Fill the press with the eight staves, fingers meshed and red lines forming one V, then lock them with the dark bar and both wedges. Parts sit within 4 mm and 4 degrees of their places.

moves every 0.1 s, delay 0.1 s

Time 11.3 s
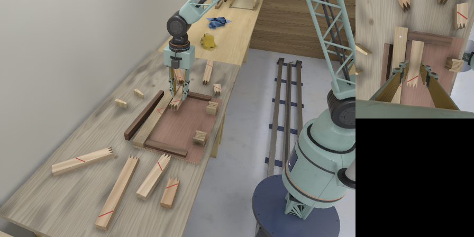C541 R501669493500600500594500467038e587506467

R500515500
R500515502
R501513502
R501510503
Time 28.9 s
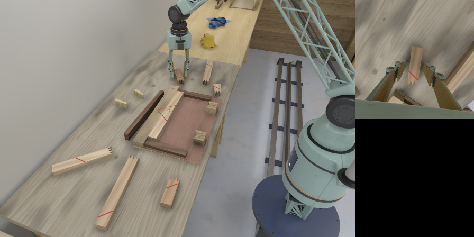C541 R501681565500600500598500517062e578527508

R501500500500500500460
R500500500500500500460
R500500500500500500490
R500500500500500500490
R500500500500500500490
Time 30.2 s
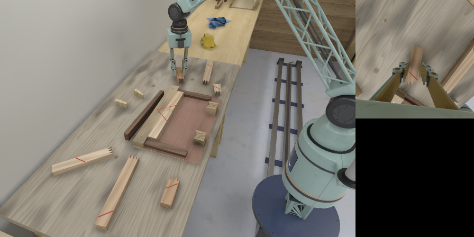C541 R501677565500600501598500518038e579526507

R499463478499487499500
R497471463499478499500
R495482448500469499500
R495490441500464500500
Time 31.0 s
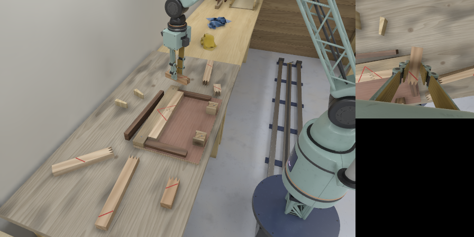C541 R499662527500600502555499584038e586511484

R495500436498461500500
R495500437498461500500
R495500437498461499500
R494500436498461499500
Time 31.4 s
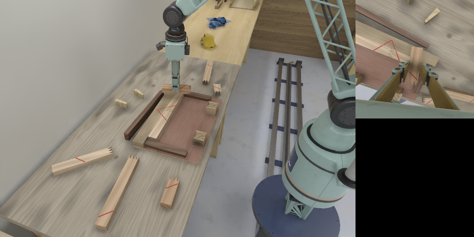C541 R497662500500600502500498600038e587507470

R494501436498461499500
R495501436497461500500
R494500436497462500500
R495500437498462500500
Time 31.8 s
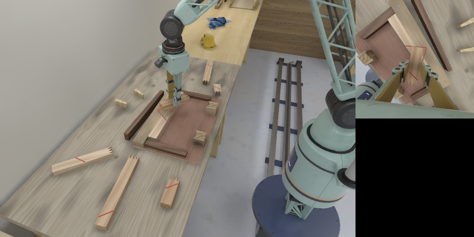C541 R495662474500600502446498584038e587505457

R495502439498463499500
R495504444498466499500
R495508456498473500500
R496510468497481500500
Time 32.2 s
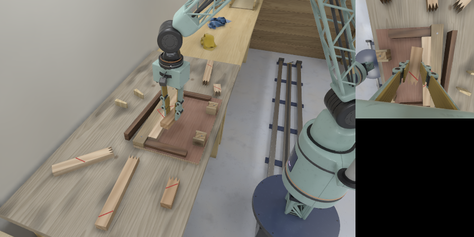C541 R494663449501600502411499546038e586504445

R498511483497490500500
R499511495
R499508500
R499504501499500501500
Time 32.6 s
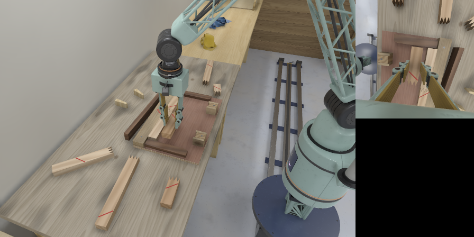C541 R493668443501600500406500534038e583506441

hold
hold
hold
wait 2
R500504500501500499500
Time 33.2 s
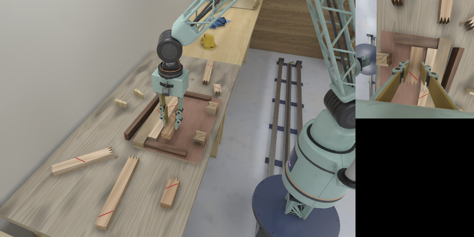C541 R493668443500600500406500534038e583506442

R500509500
R500515499
R500516499
R500515499
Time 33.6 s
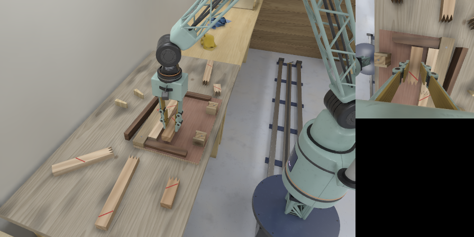C541 R493672443501600501406501534038e580508441

R500513498
R499509498
R499506498
R499503498
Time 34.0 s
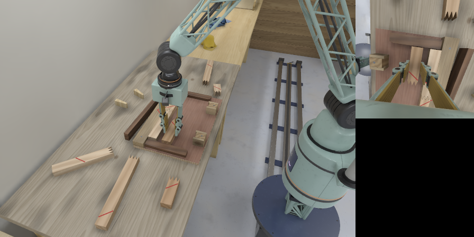C541 R493678442501600501406501534038e577510441

R500502499500500501510
R500501500500500500506
R500501500
hold
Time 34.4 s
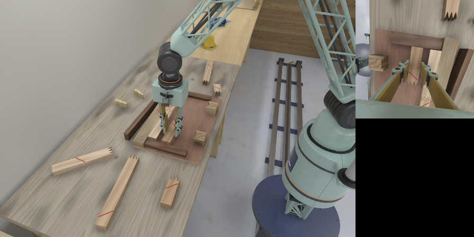C541 R493678442500600500406500534043e577510441

hold
hold
R500493500
R499484500
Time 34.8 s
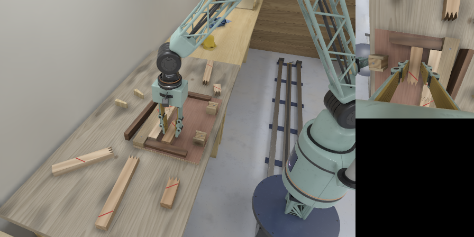C541 R493678442500600500406500534044e576510441

R496476498500501500500
R489473495500503500521
R472478488500507500500
R455485482500511500500
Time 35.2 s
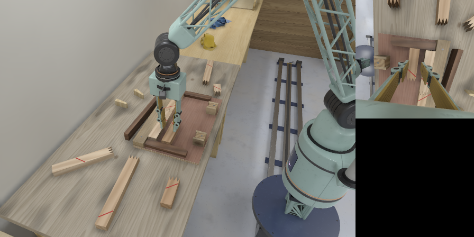C541 R490668440500600500407500537044e580508441

R444494477500514499500
R440498476500516500500
R437501474500516501500
R437503474500516502500
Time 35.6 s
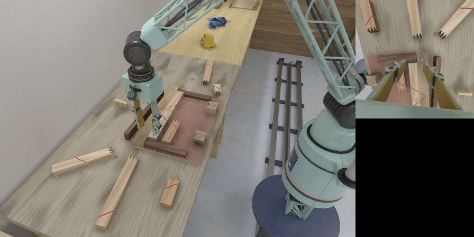C541 R470665432502600501415501553065e568517436

R437504474500516502500
R437504475499516502500
R436504475499516503500
R437503475499516503500
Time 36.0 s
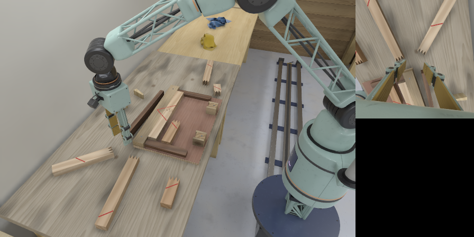C541 R441665419503600501432501573065e550534430

R441505475500515503500
R445507478500514503500
R451509480500513503500
R456511483499511503500
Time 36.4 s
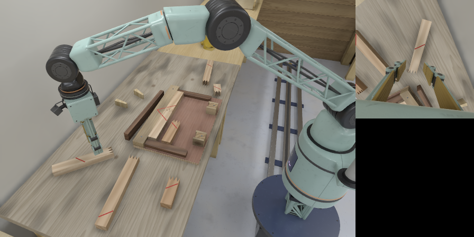C541 R418666409502600501449500586065e533557424

R467514487499508503500
R482515493
R493512497500502502500
hold
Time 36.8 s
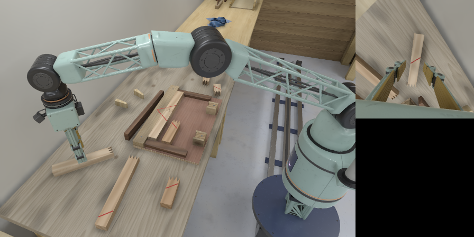C541 R407671404501600500457500590065e522577420

R499503500
hold
hold
hold
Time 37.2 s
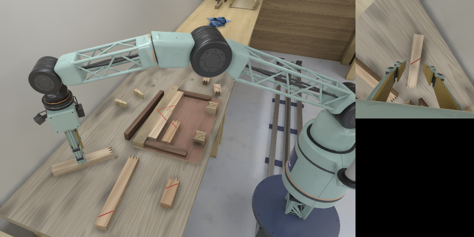C541 R406673404500600501458500591065e523577420

hold
R500500501
hold
hold
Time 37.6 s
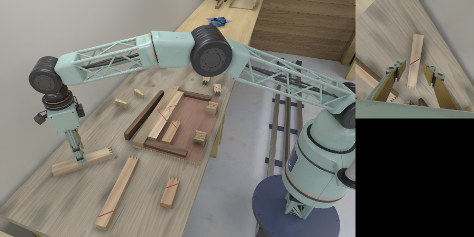C541 R406673404500600500458500591065e523577420

hold
R500503500
R500508500
R499515500
R499518500
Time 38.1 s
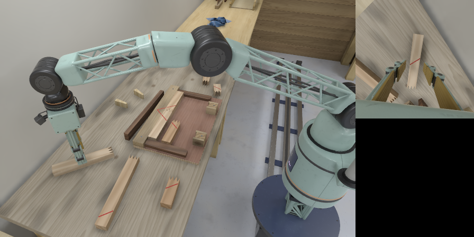C541 R406673404500600500458500591065e523577420

R500516500
R500511500
R500505500
hold
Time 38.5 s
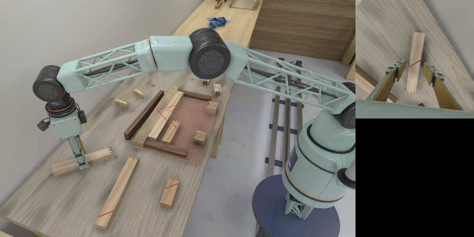C541 R406680404500600500458500591065e522579420

hold
R500499500500500500460
R500500500500500500460
R500501500500500500460
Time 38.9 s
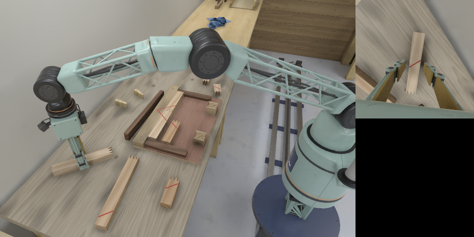C541 R406681404500600500458500591065e522579420

R500500500500500500460
R500500500500500500460
hold
hold
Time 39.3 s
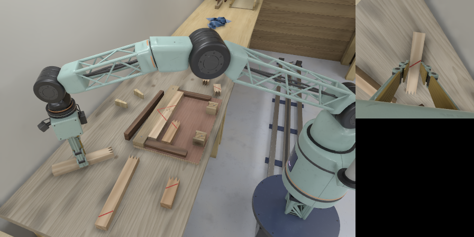C541 R406681404500600500458500591038e522579420

hold
R500494500
R500486500
R502472501
R505463504500503500500
R516462513500511500500
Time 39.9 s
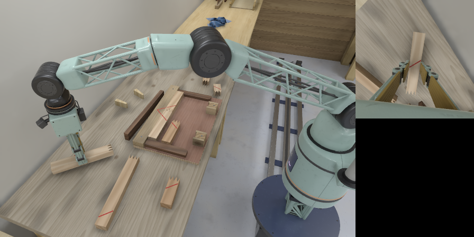C541 R406675404500600500458500591038e523577420

R528469522499518500500
R538479529499523500500
R543487532499527499500
R546495535500529498500
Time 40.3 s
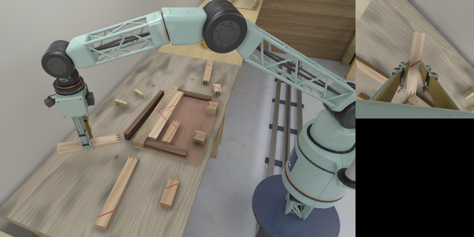C541 R416663413498600500480500598038e533556426

R548497537500530498500
R549498538501531498500
R549498538501532497500
R549499537500531497500
